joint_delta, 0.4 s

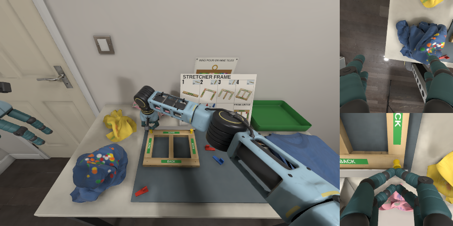R joints 79 -2 -82 51 65 -82 -30, 600 23 871, 24 -1 -97, 12 99 2, 0, tips 18 -7 131, 19 4 130, -19 5 131, -19 -7 131. L joints 118 77 -91 107 -76 113 -57, 398 373 1082, 0 0 -100, 0 -100 0, 112, tips 19 66 131, 19 -66 131, -19 -66 131, -19 66 131. Torso joints 650. Base. Camera 134 -10 1358, 74 -11 -66, -14 -99 0

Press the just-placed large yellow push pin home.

R493495494487495510496500t500504498i500498499m500495498r500505498 L500497500496500500499500
